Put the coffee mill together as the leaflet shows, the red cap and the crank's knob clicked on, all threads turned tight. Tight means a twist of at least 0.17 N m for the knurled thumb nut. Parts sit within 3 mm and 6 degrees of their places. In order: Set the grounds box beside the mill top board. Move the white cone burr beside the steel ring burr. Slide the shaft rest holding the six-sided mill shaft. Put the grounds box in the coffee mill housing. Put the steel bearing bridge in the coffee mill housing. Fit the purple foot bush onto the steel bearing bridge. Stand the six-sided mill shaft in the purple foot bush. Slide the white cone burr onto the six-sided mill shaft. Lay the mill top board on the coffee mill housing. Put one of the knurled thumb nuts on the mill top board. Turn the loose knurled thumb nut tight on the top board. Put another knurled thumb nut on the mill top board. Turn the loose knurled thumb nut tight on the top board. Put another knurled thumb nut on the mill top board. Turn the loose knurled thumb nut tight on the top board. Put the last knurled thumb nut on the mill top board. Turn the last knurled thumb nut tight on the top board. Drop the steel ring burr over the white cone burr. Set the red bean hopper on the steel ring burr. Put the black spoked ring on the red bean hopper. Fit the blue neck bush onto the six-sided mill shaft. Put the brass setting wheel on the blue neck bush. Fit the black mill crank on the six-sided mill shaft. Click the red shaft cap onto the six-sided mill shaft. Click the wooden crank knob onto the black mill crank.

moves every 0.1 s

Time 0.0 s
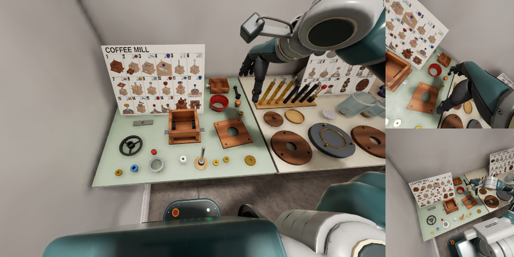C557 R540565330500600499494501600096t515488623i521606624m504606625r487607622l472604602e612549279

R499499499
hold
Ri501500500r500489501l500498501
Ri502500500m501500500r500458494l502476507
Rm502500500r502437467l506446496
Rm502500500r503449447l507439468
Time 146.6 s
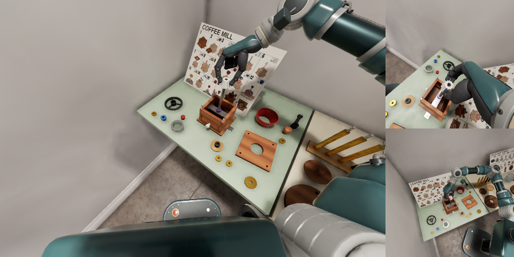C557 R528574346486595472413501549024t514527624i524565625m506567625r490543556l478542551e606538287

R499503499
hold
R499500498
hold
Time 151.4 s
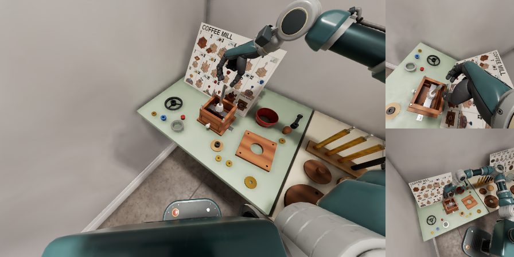C557 R530577351487599489431499572034t515522625i524571625m506571625r490540566l479539560e610538281

hold
hold
B500501498
B500505491
B499511482
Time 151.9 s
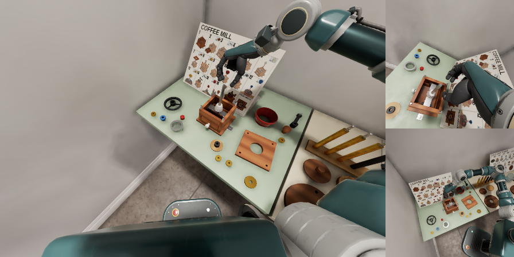C557 R530577351487599489431499572034t515522625i524571625m506571625r490540566l479539560e610538281

R499499499 B499517471
B499523462
B499528452
B499533444
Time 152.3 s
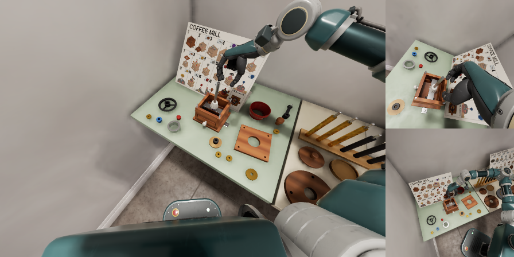C557 R530577351487599489431499572034t515522625i524571625m506571625r490540566l479539560e610538283

B499537437
B499541431
B499544425
B500546420
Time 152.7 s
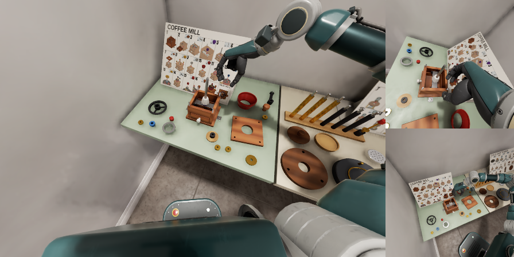C557 R530577351487599489431499572034t515522625i524571625m506571625r490540566l479539560e610538285

B500548417
B500549415
B500550415
B501550415
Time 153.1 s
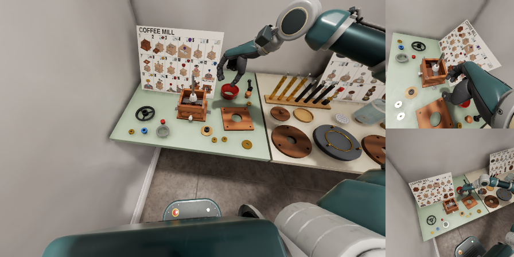C557 R530577351487599489431499572034t515522625i524571625m506571625r490540566l479539560e610538285

B500549416
B500547419
B500544423
B500542428
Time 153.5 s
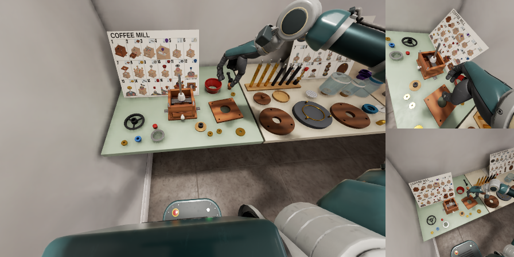C557 R530577351487599489431499572034t515522625i524571625m506571625r490540566l479539560e610538284

B499538434
B499534442
B499529450
B499524458
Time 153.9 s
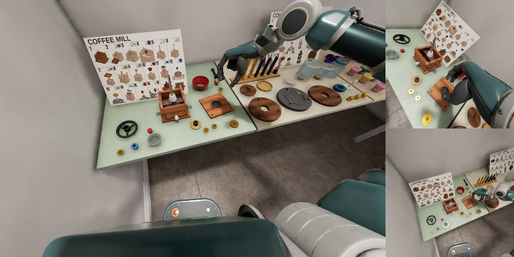C557 R530577351487599489431499572034t515522625i524571625m506571625r490540566l479539560e611538283

B499519467
B499513477
B499508487
hold
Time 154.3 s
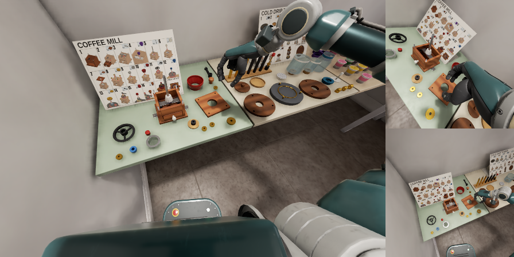C557 R530577351487599489431499572034t515522625i524571625m506571625r490540566l479539560e610538281

hold
hold
R499511501501502499500t500495500i500505500m500505500
R499525503502504499500t500490500i500511500m500511500
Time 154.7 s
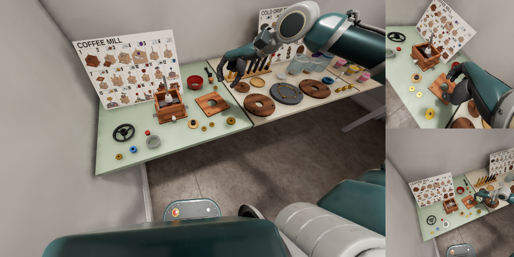C557 R530580351487599490432499574038t515520625i524573625m506574625r490540566l479539560e610538281

R501539506503506498500t500490500i500511500
R502546507504509497500
R502549507505511496500e500507502
R501550505505511495500e498507505
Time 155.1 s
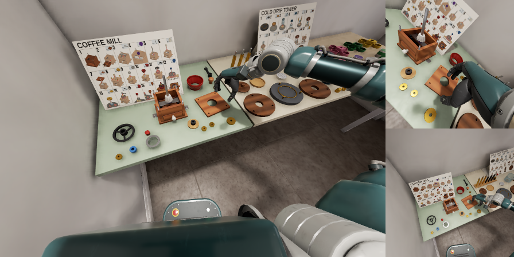C557 R531599355491600497442497582055t515512625i524582625m506582625r490540566l479539560e610542281

R501549504505511495500
R501549503504510496500
R501541502503507497500
R500532501503505498500
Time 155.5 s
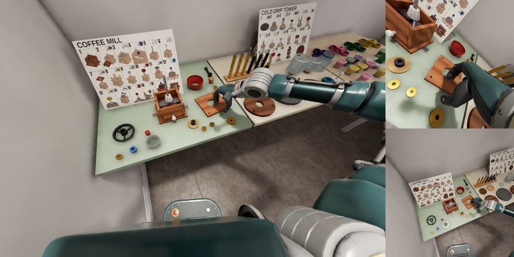C557 R532617356496600502452496588055t515512625i524582625m506582625r490540566l479539560e609547285

R500519500502503498500
R500509499
hold
R499500499
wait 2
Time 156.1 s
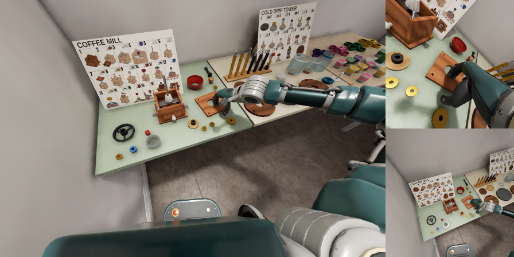C557 R532621357498600503454496589055t515512625i524582625m506582625r490540566l479539560e608549286

hold
Rt502517500i497511501m498517500
Rt503524500i497506501m498520500
Ri497506501
Ri499505500
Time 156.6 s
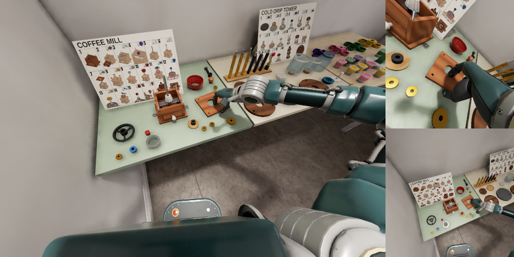C557 R532621357498600503454496589048t518532625i521590626m504600626r490540566l479539560e608549286

Ri500506500
Rt500502500i500506500
Ri500506500
Ri500506499
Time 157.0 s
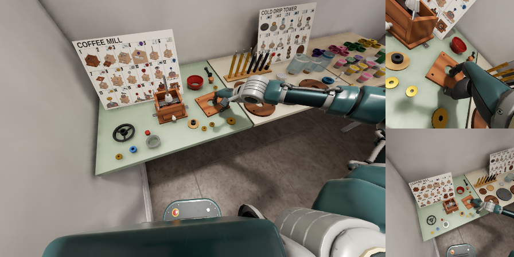C557 R532621357498600503454496589049t518536625i521598626m504602625r490540566l479539560e608549286

hold
hold
R499506500
R499511500
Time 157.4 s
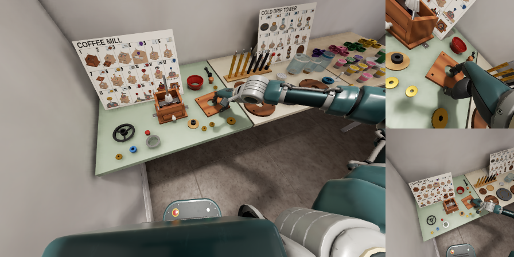C557 R532622357498600503454496589051t518536625i521602625m504602625r490540566l479539560e608550286

R499515500
R499513499e498503503
R499509499
R499504499
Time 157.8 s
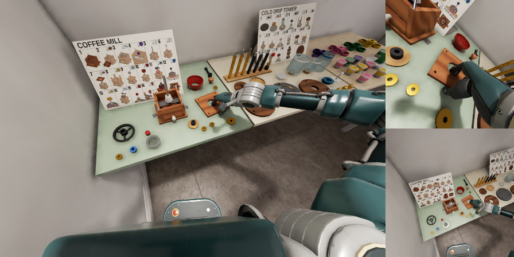C557 R532627357498600503454496589051t518536625i521602625m504602625r490540566l479539560e607551287

Rt500502499
Rt499500499
Rt498498499
hold
Rt499500499i500502499m500493500
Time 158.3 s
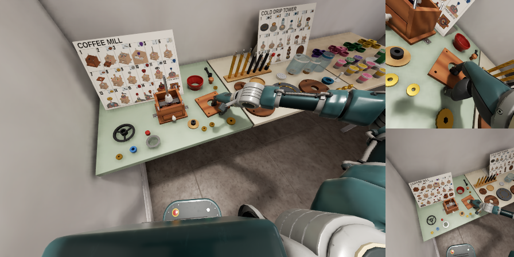C557 R532628357497600503454496589051t517536623i521602625m504602625r490540566l479539560e607552288

Rt500499500i501493501m499489500
Rt501507499i501489502m499489500
Rt503518495i501489502m499489500
Ri500489501m499489499
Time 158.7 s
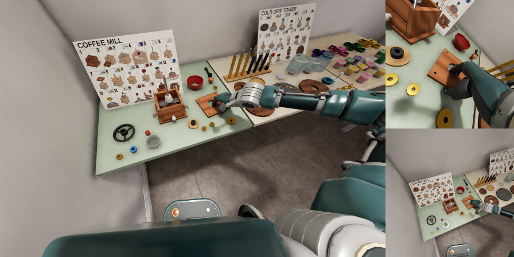C557 R532628357498600503454496589040t518539623i522594627m504593625r490540566l479539560e607552288

Ri500489501
Rm499489499
hold
Ri501490501m500490499
Rt501515495
Ri501491501
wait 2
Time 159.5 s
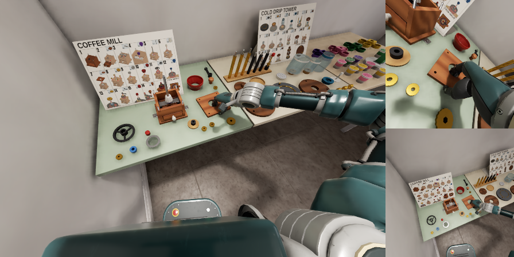C557 R533628357498600503454496589039t519539624i521594627m503592625r490540566l479539560e607552288

R496487498
R491471497
R483454497501501501500
R478446495501502500500e496479503
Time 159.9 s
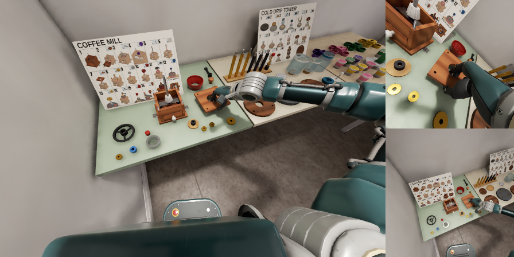C557 R529618356497600503454496589039t519538624i521593627m503591625r490540566l479539560e607548287

R473443494500502500500e492476507
R470443493500502500500e489474509
R468446492500502500500e484474512
R466447492500503500500e480472514
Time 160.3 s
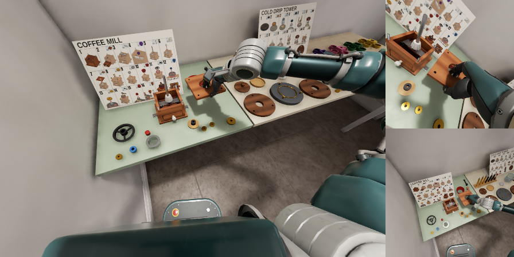C557 R516592354498600504458496590039t519538624i521593627m503591625r490540566l479539560e602537291

R462451491e476472516
R458454491500502500500e472471517
R453460490501502500500e467473519
R449466488501503500500e460473520
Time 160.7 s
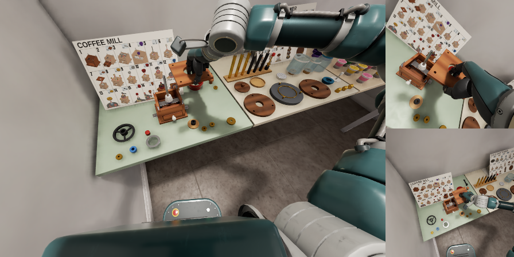C557 R502576351498600504460496592039t519538624i521593627m503591625r490540566l479539560e591525299

R445478485e456476520
R444487485500502500500e454481520
R453499487e460489517
R465506490501501501500e470495512
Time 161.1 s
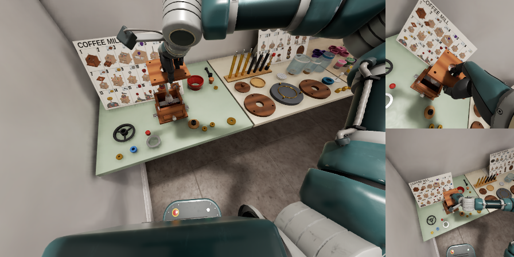C557 R479571345498600503463496593039t519538624i521593627m503591625r490540566l479539560e573517306

R482508494
R493506497
hold
hold
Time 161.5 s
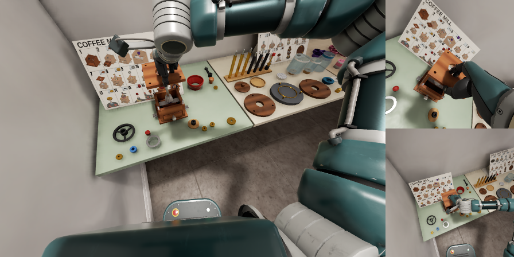C557 R476573345497600504463495593039t519538624i521593627m503591625r490540566l479539560e568517308

R499500499
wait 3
R501502497499499500500
R502506496498499500500
R501514496
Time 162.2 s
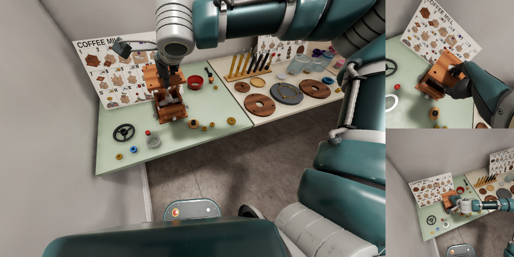C557 R476574344497600503463497593039t519538624i521593627m503591625r490540566l479539560e569518308

R500521497
R499528497
R500532498
R500533499e498515507
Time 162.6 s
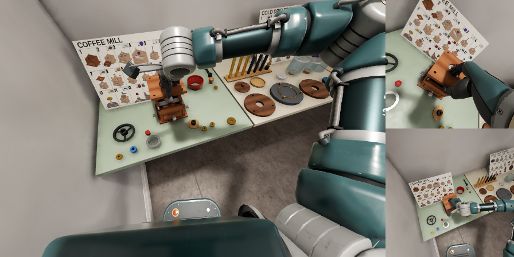C557 R477587343497600502463497593039t519538624i521593627m503591625r490540566l479539560e569523311

R499530500e498512506
R498523501
R497517502
R497510502
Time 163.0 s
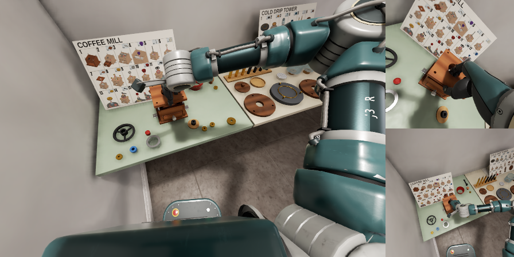C557 R476597344497600502463497593039t519538624i521593627m503591625r490540566l479539560e568528313

R498505501
R499502500
R499501499
hold
hold
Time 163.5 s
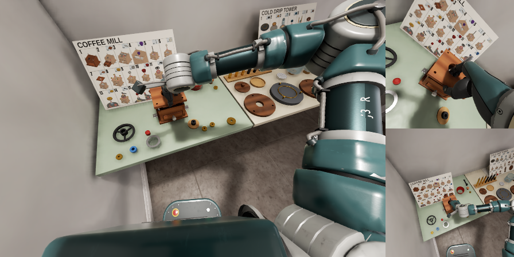C557 R476598344497600502463497593039t519538624i521593627m503591625r490540566l479539560e567529314

hold
R499500499500499500500
R499502500
R499503500
R499504499
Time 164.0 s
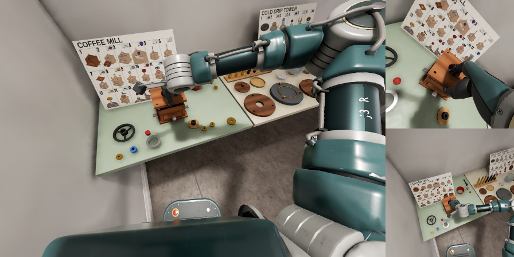C557 R476598345497600502462497592039t519538624i521593627m503591625r490540566l479539560e567530314

R499504499
R499503499
R499502499
hold
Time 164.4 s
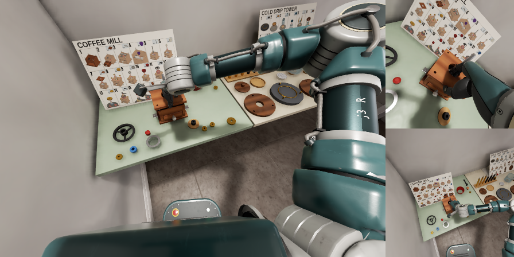C557 R476600345497600502462497592039t519538624i521593627m503591625r490540566l479539560e567531314

hold
hold
R499503499
R499507499
R499508499
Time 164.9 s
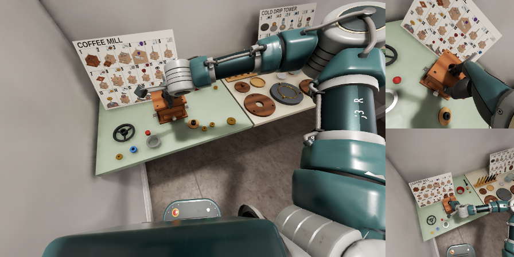C557 R476602344497600502462497592039t519538624i521593627m503591625r490540566l479539560e567532315

R499506499
R499504499
hold
R499501499
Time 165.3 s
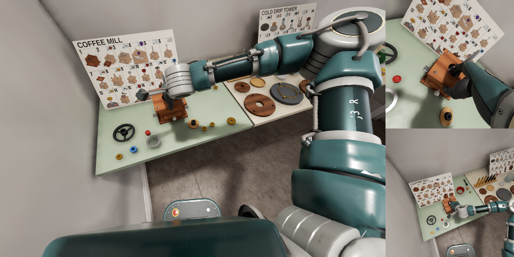C557 R476604344497600502462497592039t519538624i521593627m503591625r490540566l479539560e567533315

hold
hold
hold
Rt500490499i500499500m500499500
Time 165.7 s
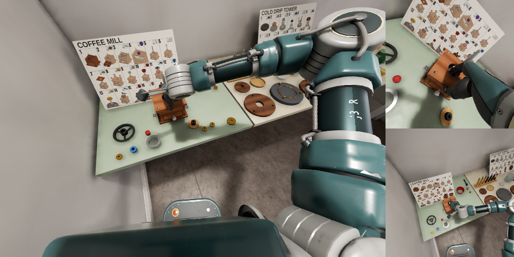C557 R476604344497600502462497592039t519538624i521593627m503591625r490540566l479539560e567533315

Rt501492499i500499500m500499500
Rt501493498i500501500m500501500
Rt499490499m500501500
Rt499494500i501500500m500499500
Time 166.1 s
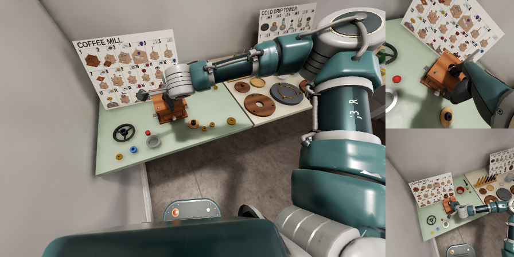C557 R476604344497600502462497592051t520527622i521594627m503592625r490540566l479539560e567533315

Rt499497501i500499500m500499500
Rt499501501
hold
hold
R499498499
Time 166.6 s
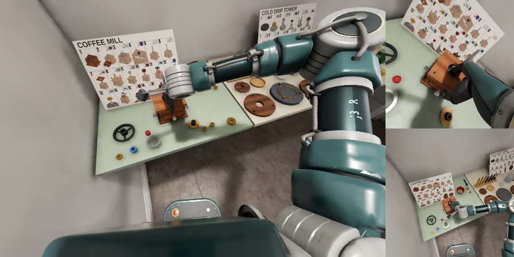C557 R476604345497600502462497592051t519527623i521594626m503591625r490540566l479539560e567533315

R499497499
R499494499
R500491498
R501488496
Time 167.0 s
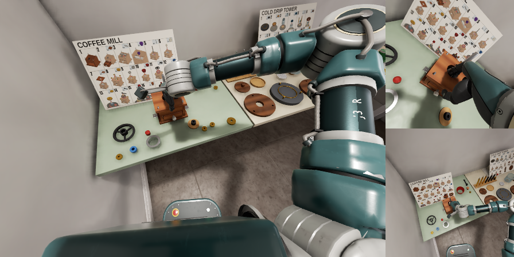C557 R476601344497600502462497592051t519527624i521594626m503591625r490540566l479539560e567532315

R502487493e504491496
R503487489e505489495
R503487488
R502491491t499500501
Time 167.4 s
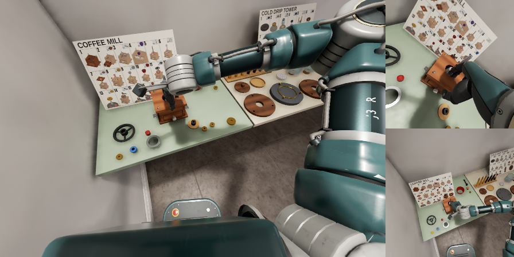C557 R477596341497600502462497592051t519527624i521593627m503591625r490540566l479539560e569528313

R501495495
Rt499499501
hold
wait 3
R510500508500504500500t497497500i503500499m503495500
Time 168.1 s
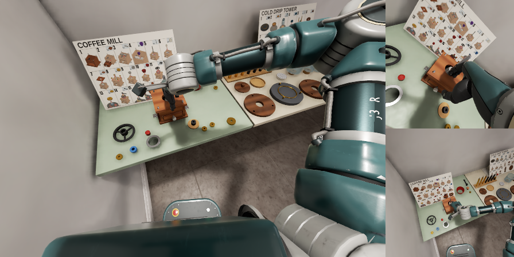C557 R478596340497600502462497592052t518526625i521593627m503591625r490540566l479539560e569528313

R522501518500508500500i503494499m503489500
R534503531499513500500i502493499m503488500
R538506538499517499500i500490500m501488500e516505494
R539509543499521499500i500489500m500489500e510505496
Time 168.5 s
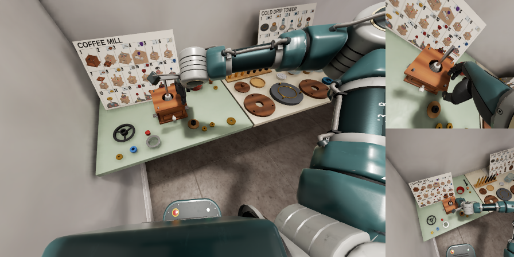C557 R490597351498600501478498598044t515523625i524586626m506578625r490540566l479539560e576530310

R537511543500524499500i500489500m500495500e504507500
R537513544500525499500i500489500m500496500e500510503
R536514545500526499500t501507498i500498499m500497499r500500499l500500499e496509505
R536516545500526499500t502522494i499493498m500489497r500500497l500500498
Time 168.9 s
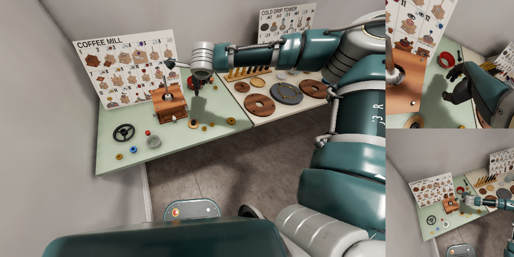C557 R506602370499600501513499599033t515524624i524573625m506571625r490540566l479539560e576533311

R535517544500526499500t500501500i500498500m500499500r499500500l500501500
R534518544499525500500t501508498i499491499m500495499r500500499l500501499
R534519544499524500500t499487503i501500501m500505502r500500502l500500501
R534521543500522499500e479517512
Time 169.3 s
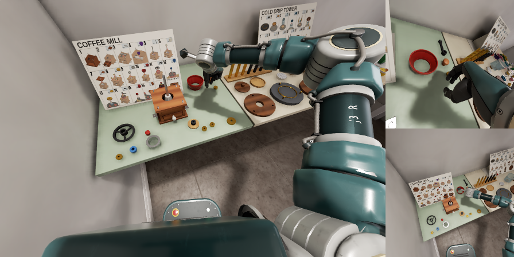C557 R521610388499600499547501588019t516533623i523567625m506566624r490540565l479539559e571539315

R532522540501519499500r500500501
R526520533501514499500i500501500m500502500
R519518523500509500500
R509512512501504500500
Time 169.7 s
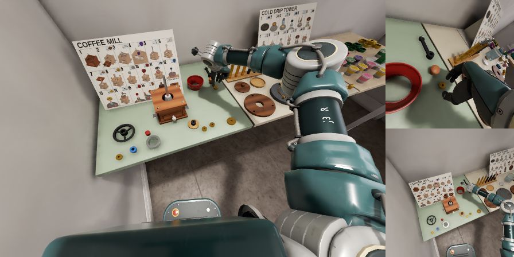C557 R532619402500600499565501576032t515523625i524570625m506570625r490540566l478539560e564547318

R502507503
R499502499
R499501499500500500500
R499500499
